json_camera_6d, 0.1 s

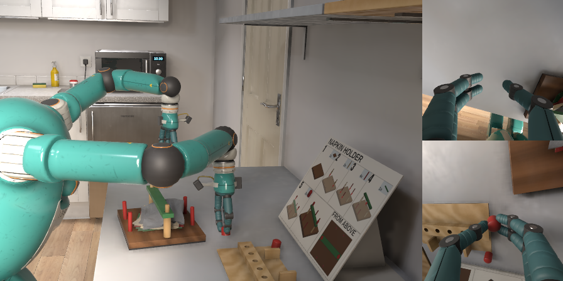R 39 231 1270, 3 100 4, -18 -3 98, 12, tips 0 -15 144, 12 14 146, -12 15 146. L -148 44 1680, -4 97 22, 44 21 -87, 34, tips 0 26 146, 12 -25 147, -12 -25 146. Base. Camera 559, 3 -98 -22
{"right": {"position": [0.039, 0.231, 1.270], "rotation": [-0.984, 0.034, -0.176, -0.177, -0.034, 0.984], "gripper": 0.012, "thumb": [0.000, -0.015, 0.144], "index": [0.012, 0.014, 0.146], "middle": [-0.012, 0.015, 0.146]}, "left": {"position": [-0.148, 0.044, 1.680], "rotation": [0.898, -0.064, 0.436, 0.439, 0.213, -0.873], "gripper": 0.034, "thumb": [0.000, 0.026, 0.146], "index": [0.012, -0.025, 0.147], "middle": [-0.012, -0.025, 0.146]}, "base": [0.000, 0.000, 0.000]}

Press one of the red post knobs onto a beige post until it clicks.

{"right": {"position": [0.029, 0.206, 1.274], "rotation": [-0.984, 0.026, -0.177, -0.179, -0.076, 0.981], "gripper": 0.000, "thumb": [0.000, 0.005, 0.135], "index": [0.012, -0.002, 0.140], "middle": [-0.012, -0.003, 0.139]}, "left": {"position": [-0.148, 0.044, 1.680], "rotation": [0.898, -0.064, 0.436, 0.439, 0.213, -0.873], "gripper": 0.034, "thumb": [0.000, 0.026, 0.145], "index": [0.012, -0.025, 0.147], "middle": [-0.012, -0.025, 0.146]}, "base": [0.000, 0.000, 0.000]}
